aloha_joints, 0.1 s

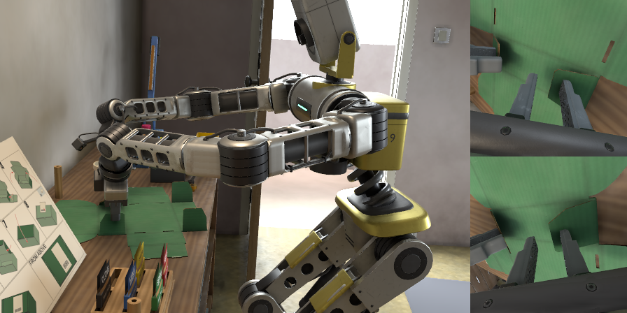R joints 78 21 -77 62 -80 76 -147, 557 -42 753, -4 49 -87, 6 -87 -49, 30. L joints 83 28 -87 71 -75 66 -138, 550 59 753, 3 -49 -87, -6 87 -49, 30. Torso joints 231. Base. Camera 503 1254 1203, -18 -95 -26, -98 17 5
[1.441, 0.486, -1.519, 1.244, -1.304, 1.159, -2.401, 0.27, 1.359, 0.367, -1.342, 1.083, -1.393, 1.321, -2.565, 0.27, 0.231, 0.000, 0.000, 0.000]

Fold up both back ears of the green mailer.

[1.574, 0.471, -1.576, 1.269, -1.358, 1.329, -2.300, 0.27, 1.483, 0.364, -1.407, 1.115, -1.452, 1.458, -2.472, 0.27, 0.231, 0.000, 0.000, 0.000]
